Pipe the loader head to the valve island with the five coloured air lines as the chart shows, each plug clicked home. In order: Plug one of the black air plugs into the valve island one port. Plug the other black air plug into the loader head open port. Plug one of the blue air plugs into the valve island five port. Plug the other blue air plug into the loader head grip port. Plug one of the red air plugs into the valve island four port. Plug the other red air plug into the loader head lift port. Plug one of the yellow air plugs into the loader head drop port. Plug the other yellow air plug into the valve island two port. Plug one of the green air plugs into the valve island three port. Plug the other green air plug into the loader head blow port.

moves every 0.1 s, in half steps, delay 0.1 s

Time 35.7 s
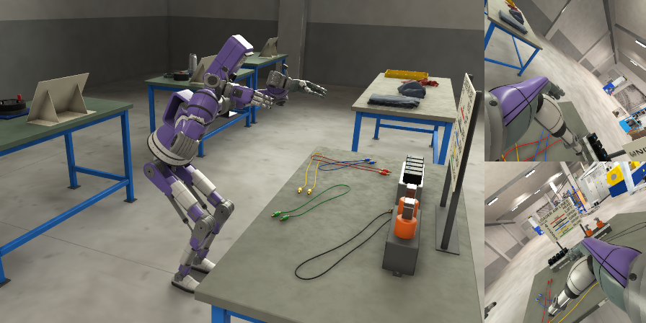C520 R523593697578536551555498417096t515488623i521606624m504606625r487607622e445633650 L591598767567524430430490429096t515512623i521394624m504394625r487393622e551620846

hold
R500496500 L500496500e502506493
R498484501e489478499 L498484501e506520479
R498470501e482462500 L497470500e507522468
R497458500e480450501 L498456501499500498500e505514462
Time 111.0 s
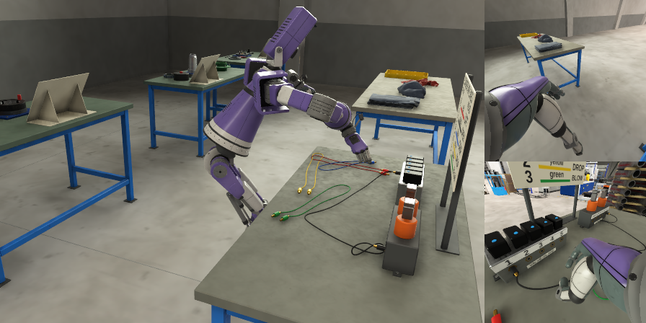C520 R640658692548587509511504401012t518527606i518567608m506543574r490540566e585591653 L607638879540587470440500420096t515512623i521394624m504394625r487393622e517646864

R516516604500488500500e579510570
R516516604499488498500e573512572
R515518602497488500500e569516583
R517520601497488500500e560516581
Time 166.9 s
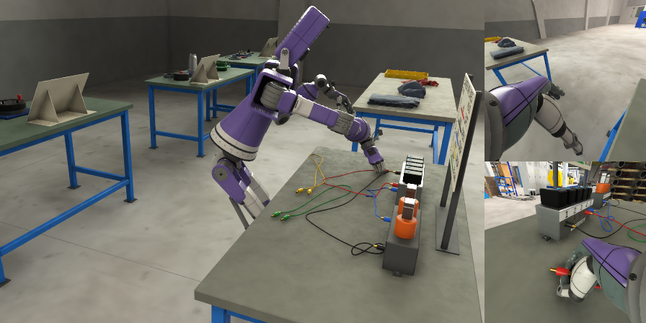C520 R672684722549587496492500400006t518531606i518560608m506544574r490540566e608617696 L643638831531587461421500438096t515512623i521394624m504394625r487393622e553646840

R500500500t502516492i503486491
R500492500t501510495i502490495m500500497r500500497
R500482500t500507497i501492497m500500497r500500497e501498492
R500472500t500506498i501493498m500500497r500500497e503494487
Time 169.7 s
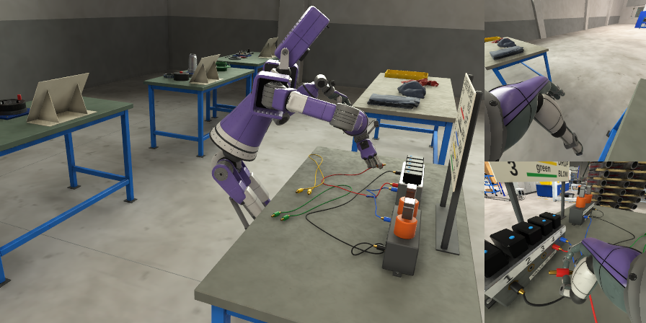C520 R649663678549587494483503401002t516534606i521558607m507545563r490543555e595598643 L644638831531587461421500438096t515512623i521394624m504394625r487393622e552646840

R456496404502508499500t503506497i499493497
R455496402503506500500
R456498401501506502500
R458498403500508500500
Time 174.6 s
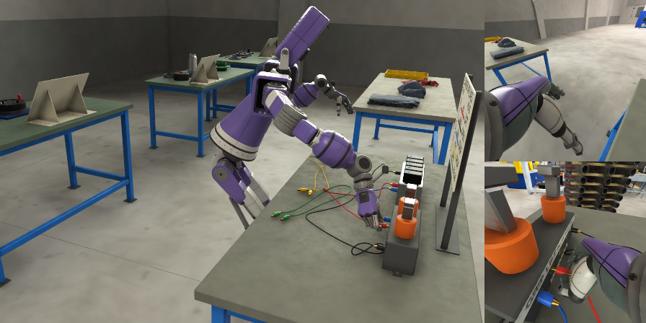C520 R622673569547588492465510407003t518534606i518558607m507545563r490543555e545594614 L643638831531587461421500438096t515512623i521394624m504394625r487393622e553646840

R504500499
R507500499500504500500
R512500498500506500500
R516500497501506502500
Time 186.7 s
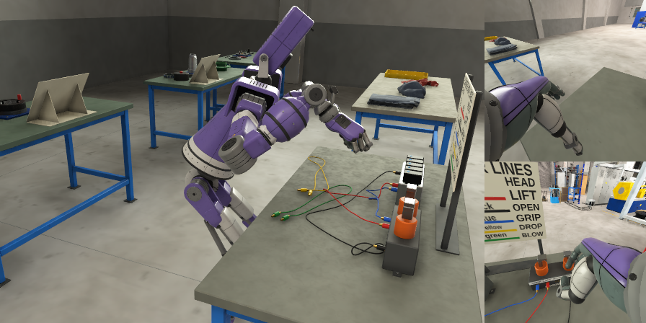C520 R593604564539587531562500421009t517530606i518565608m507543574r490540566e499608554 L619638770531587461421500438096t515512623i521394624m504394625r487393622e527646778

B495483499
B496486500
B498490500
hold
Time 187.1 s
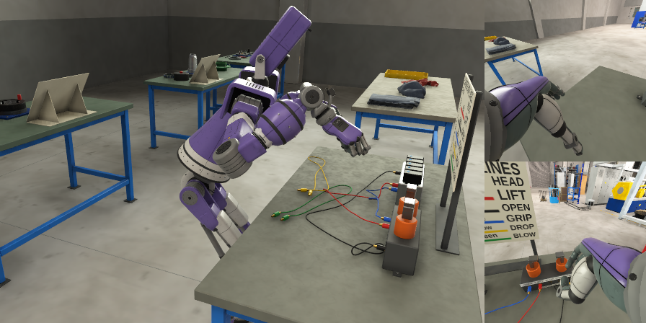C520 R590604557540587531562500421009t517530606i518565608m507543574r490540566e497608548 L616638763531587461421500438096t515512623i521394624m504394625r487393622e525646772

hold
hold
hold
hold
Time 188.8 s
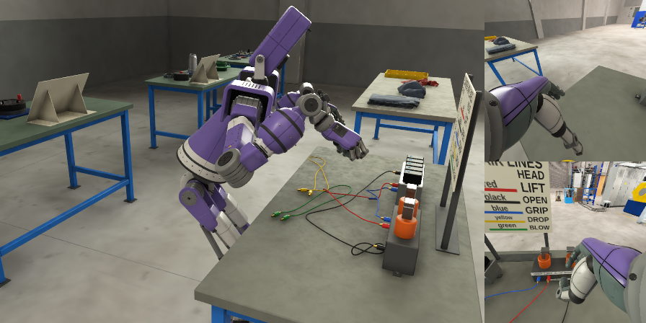C520 R590611568531587539578500438012t517528607i518566608m507543574r490540566e499618551 L616638762531587461421500438096t515512623i521394624m504394625r487393622e525646772

R508538559500464500500
R509538560500462500500
R509538560500462500500
R509534558500464500500
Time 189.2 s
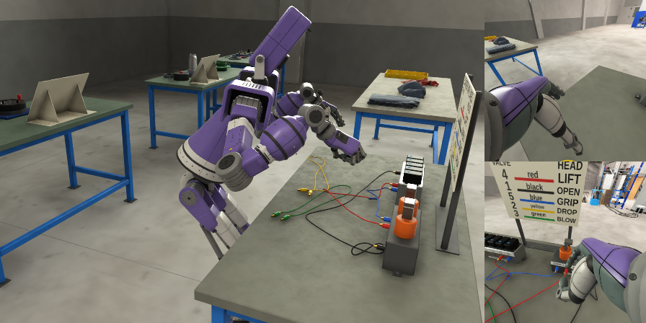C520 R591620582519587545592500462012t517528607i518566608m507543574r490540566e499620551 L616638762531587461421500438096t515512623i521394624m504394625r487393622e525646772

R508534559500464500500
R506534557500462500500
R508534556500462500500
R508534556502464499500
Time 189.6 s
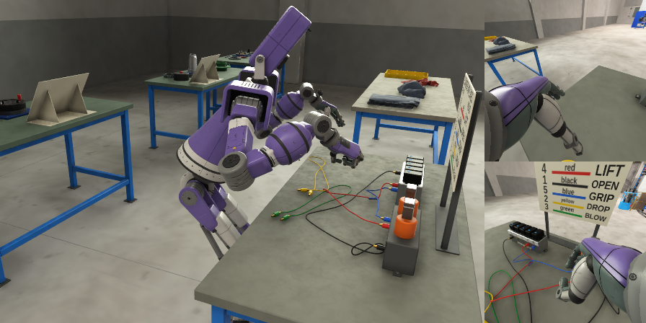C520 R592627595506588548599500489012t517528607i518566608m507543574r490540566e502618550 L616638762531587461421500438096t515512623i521394624m504394625r487393622e525646772

R506534557502464499500
R505532556500464500500
R504532554500464500500
R502532556500462500500
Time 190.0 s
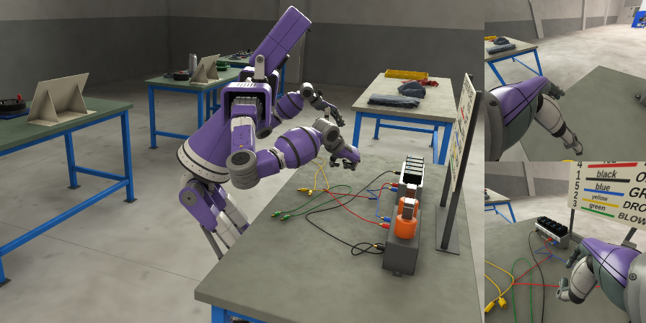C520 R592635607492588547599500516012t517528607i518566608m507543574r490540566e509618550 L616638762531587461421500438096t515512623i521394624m504394625r487393622e525646772

R502532556500462500500
R501532554500464500500
R498532554500464500500
R497532555499464498500
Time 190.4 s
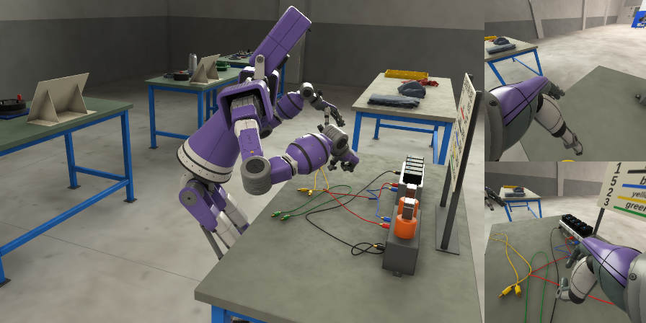C520 R592642619479588543590500543012t517528607i518566608m507543574r490540566e519626555 L616638762531587461421500438096t515512623i521394624m504394625r487393622e525646772

R495530554499464498500
R494532552500462500500
R493532550500464500500
R493532550500464500500
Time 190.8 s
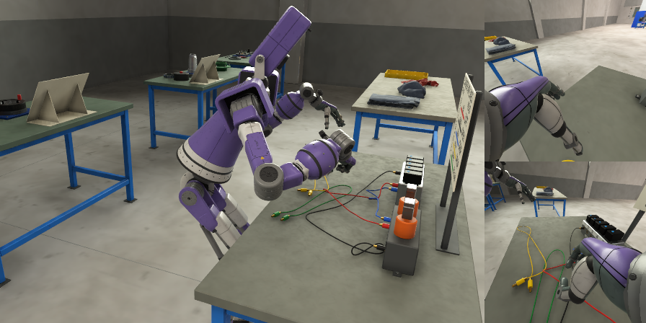C520 R590649630468588536574500567012t517528607i518566608m507543574r490540566e529633562 L616638762531587461421500438096t515512623i521394624m504394625r487393622e525646772

R491532549499464498500
R490532550499464498500
R487532550500464500500
R486534548500462500500
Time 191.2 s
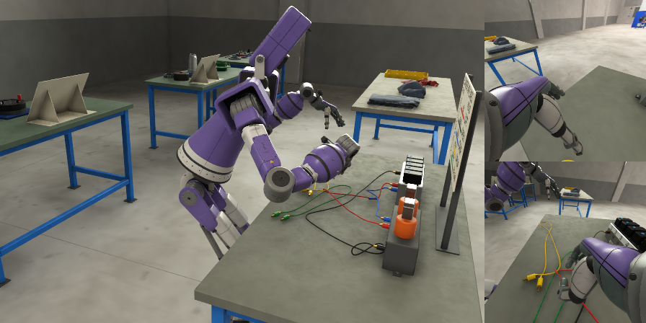C520 R588656640460588525554500584012t517528607i518566608m507543574r490540566e537638571 L616638762531587461421500438096t515512623i521394624m504394625r487393622e525646772

R484536547499462498500
R483536545499464498500
R482536544500464500500
R481536542500464500500
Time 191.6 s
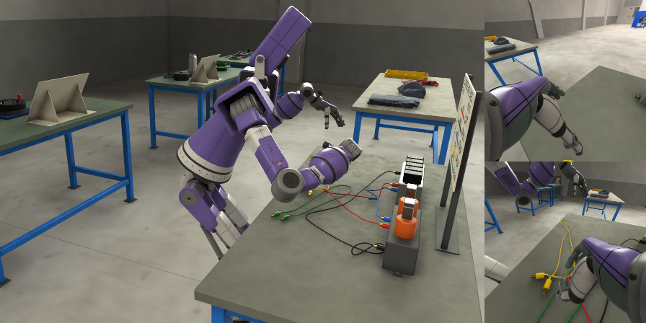C520 R584664650455589513528500596012t517528607i518566608m507543574r490540566e544642579 L616638762531587461421500438096t515512623i521394624m504394625r487393622e525646772

R481536537500468500500
R483534530500470500500
R485530523500476497500
R487526519500480497500
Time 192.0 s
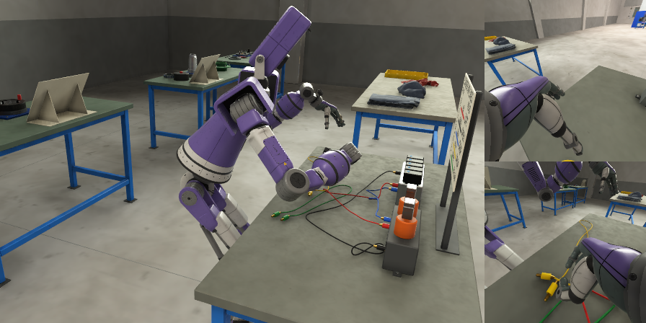C520 R580671657453588502504500600012t517528607i518566608m507543574r490540566e548644587 L616638762531587461421500438096t515512623i521394624m504394625r487393622e525646772

R489524512500484500500
R492520509500488500500
R495512504500492500500
hold
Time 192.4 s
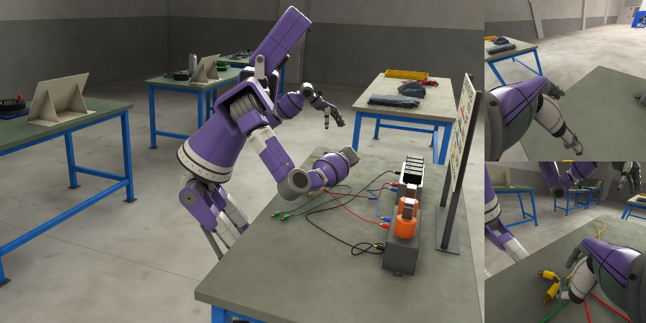C520 R577676659454589497493500600012t517528607i518566608m507543574r490540566e549645590 L616638763531587461421500438096t515512623i521394624m504394625r487393622e525646772

hold
hold
hold
R487502500
R473506499
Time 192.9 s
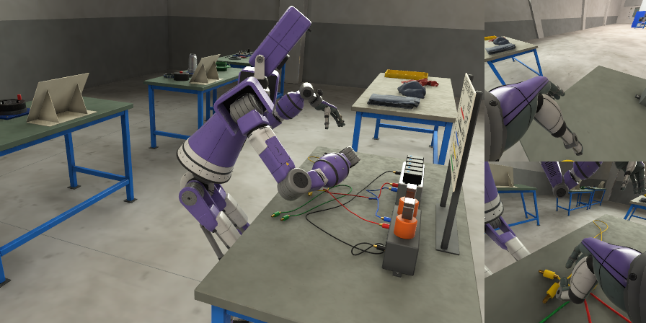C520 R576676659454589497493500600012t517528607i518566608m507543574r490540566e549645589 L616638763531587461421500438096t515512623i521394624m504394625r487393622e525646772

R463510497
R462510495500502500500
R469516497
R480522498
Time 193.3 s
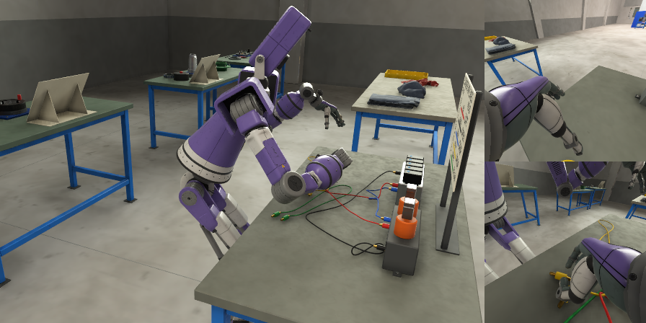C520 R569679658454589497494500600012t517528607i518566608m507543574r490540566e543647586 L616638762531587461421500439096t515512623i521394624m504394625r487393622e525646772

R490524501
R500522500
R507518499
R511510501
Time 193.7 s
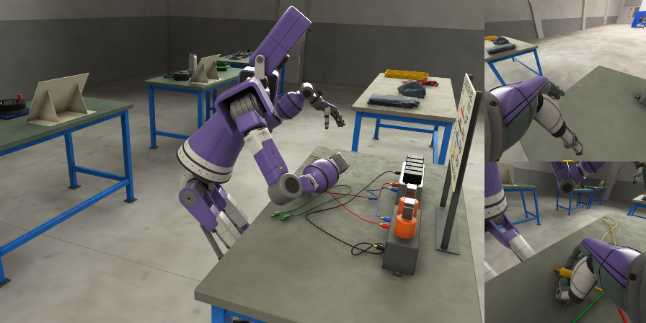C520 R568684658454589497493500600012t518527607i518566608m507543574r490540566e542648586 L616638762531587461421500438096t515512623i521394624m504394625r487393622e525646772

R508504501t500500499m500501501r500500501
Rt499500499m499501501
hold
hold
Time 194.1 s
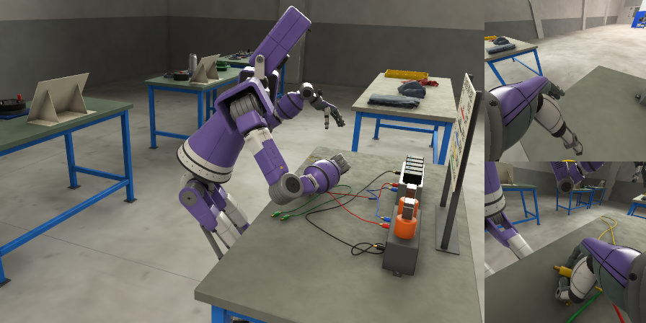C520 R569684659454589497493500600012t518527606i518566608m506544574r490540566e542648587 L616638762531587461421500438096t515512623i521394624m504394625r487393622e525646772

Rm500500501
R500502500498500501500
hold
Rt499500501
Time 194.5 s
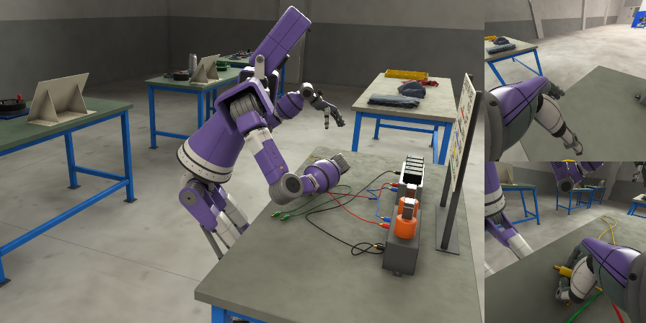C520 R569684659454589497493500600012t517527606i518566608m506544574r490540566e542648587 L616638762531587461421500438096t515512623i521394624m504394625r487393622e525646772

Rm500500501
R502502499
R504502499
R507502499m500500501
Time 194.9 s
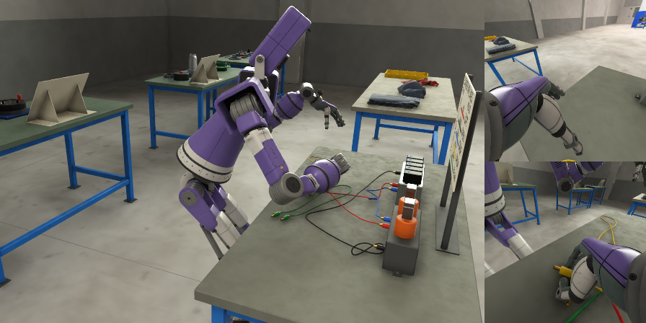C520 R570684659454589497493500600012t517527607i518566608m506544574r490540566e543648587 L616638762531587461421500438096t515512623i521394624m504394625r487393622e525646772

R507502499
hold
hold
R502504499
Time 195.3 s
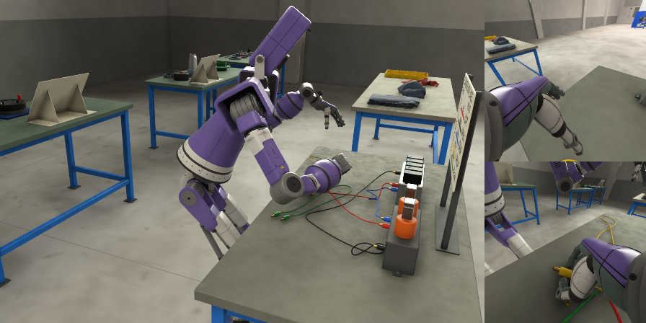C520 R570684659454589497493500600012t517527607i518566608m506543575r490540566e543648587 L616638762531587461421500438096t515512623i521394624m504394625r487393622e525646772

hold
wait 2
Ri500495500
hold
Ri501495500
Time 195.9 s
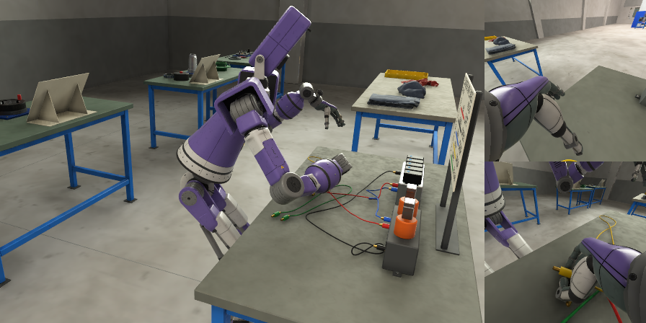C520 R570684659454589497493500600011t518527607i518564608m506543575r490540566e543648588 L616638762531587461421500438096t515512623i521394624m504394625r487393622e525646772

Ri501495500
Ri501495500
Rt499500500i500495500
Ri500495500
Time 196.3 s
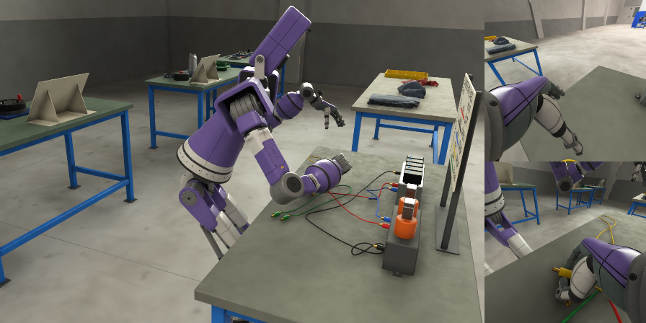C520 R570684659454589497493500600008t518527607i519558608m506543575r490540566e543648588 L616638762531587461421500438096t515512623i521394624m504394625r487393622e525646772

Rt500503499i500497499m500500499
Rt501511496i502492495m500500497r500500498
Rt501518493i503486491r500500497
R500498500t501519491i503484489m500500497r500500497
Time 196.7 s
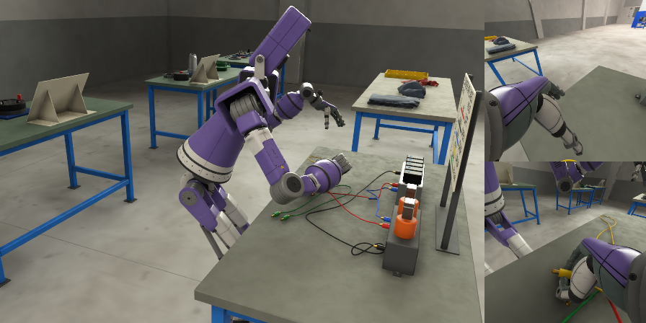C520 R571684658454589497493500600004t518531606i519556608m506544573r490540565e543648588 L616638762531587461421500438096t515512623i521394624m504394625r487393622e525646772

R500490500i503483489m500500497r500500497
R502478499t501516492i503484491m500500497r500500497
R503468500t500511494i502487493m500500497r500500497
R506460501t500508496i502490495m500500497r500500497
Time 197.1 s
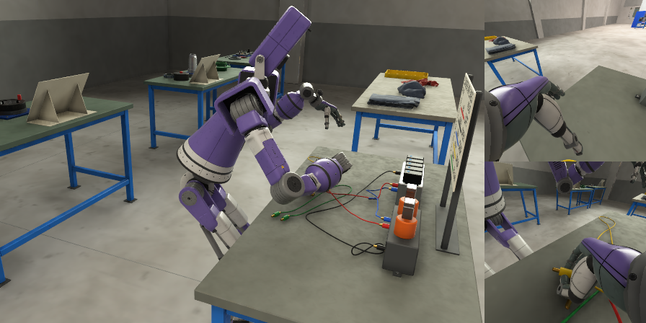C520 R571681658454589497493500600002t518532607i519556608m506544569r490540561e544647587 L616638762531587461421500438096t515512623i521394624m504394625r487393622e525646772

R508452501m500500497r500501497
R514450501m500500497r500501497
R516452500m500500497
R517458502
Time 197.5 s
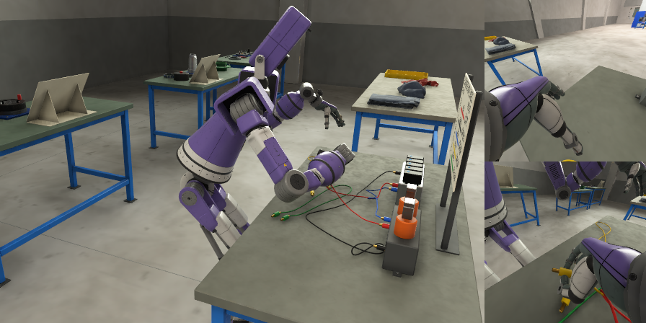C520 R573671659454589497493500600003t518532607i520557609m506544565r490541557e549644587 L616638762531587461421500438096t515512623i521394624m504394625r487393622e525646772

R514466501i501489494m500501498r500501499
R510474502
hold
hold
